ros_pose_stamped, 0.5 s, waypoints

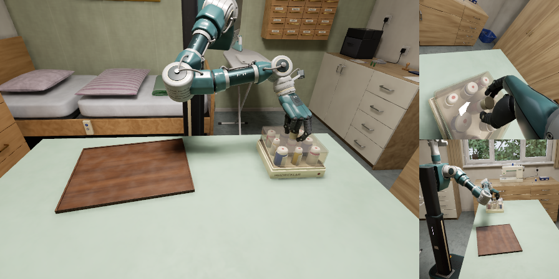R 403 -386 121, 2 1 -100, 75 -66 0, 37, tips 15 20 125, 24 72 126, 6 72 125, -10 41 61, -22 40 54. Base. Camera 286 -1066 487, -22 81 -54, 96 27 3
pose: {position: {x: 0.4029, y: -0.3861, z: 0.1215}, orientation: {x: -0.911, y: -0.412, z: -0.010, w: 0.003}}
gripper: {position: 0.0372}
thumb: {thumb_x: 0.0146, thumb_y: 0.0202, thumb_z: 0.1246}
index: {index_x: 0.0241, index_y: 0.0725, index_z: 0.1258}
middle: {middle_x: 0.0064, middle_y: 0.0723, middle_z: 0.1253}
ring: {ring_x: -0.0101, ring_y: 0.0409, ring_z: 0.0609}
little: {little_x: -0.0218, little_y: 0.0404, little_z: 0.0543}
base: {forward: 0.0000, left: 0.0000, turn_left: 0.000}

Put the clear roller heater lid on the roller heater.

pose: {position: {x: 0.3993, y: -0.3848, z: 0.1459}, orientation: {x: -0.911, y: -0.412, z: -0.011, w: 0.002}}
gripper: {position: 0.0390}
thumb: {thumb_x: 0.0149, thumb_y: 0.0181, thumb_z: 0.1246}
index: {index_x: 0.0240, index_y: 0.0752, index_z: 0.1257}
middle: {middle_x: 0.0064, middle_y: 0.0751, middle_z: 0.1253}
ring: {ring_x: -0.0102, ring_y: 0.0412, ring_z: 0.0644}
little: {little_x: -0.0209, little_y: 0.0396, little_z: 0.0572}
base: {forward: -0.0008, left: -0.0004, turn_left: 0.000}
